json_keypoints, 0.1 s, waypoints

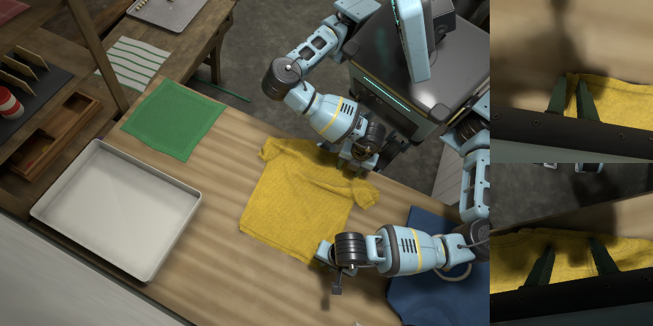R 306 64 14, 0 0 -100, -35 94 0, 53. L 602 226 14, 0 0 -100, 34 -94 0, 16. Base. Camera 931 161 991, -34 -32 -89, -74 67 4
{"right": {"points": [306.4, 63.7, 134.3, 318.9, 29.6, 14.2, 293.3, 98.2, 14.4]}, "left": {"points": [602.2, 226.2, 134.3, 608.4, 209.4, 14.3, 596.0, 243.5, 14.4]}, "base": [0.0, 0.0, 0.000]}

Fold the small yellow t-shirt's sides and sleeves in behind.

{"right": {"points": [305.9, 63.7, 130.7, 319.0, 29.5, 10.7, 293.2, 98.1, 10.7]}, "left": {"points": [602.3, 225.2, 131.3, 607.5, 211.1, 11.3, 597.2, 239.5, 11.3]}, "base": [-0.2, 0.5, 0.000]}
